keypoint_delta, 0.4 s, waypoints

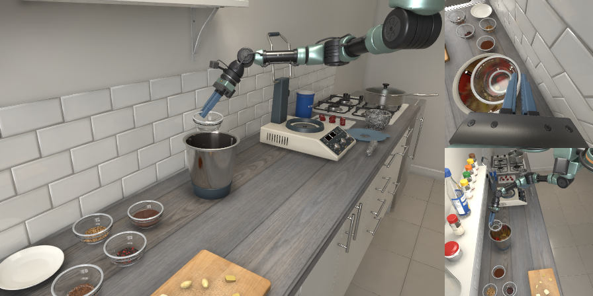R -66 313 1095, -61 75 -25, -38 -1 92, 7. Camera 575, 0 38 93, 100 0 0

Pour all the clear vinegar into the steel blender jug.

R495492485485497529487487512
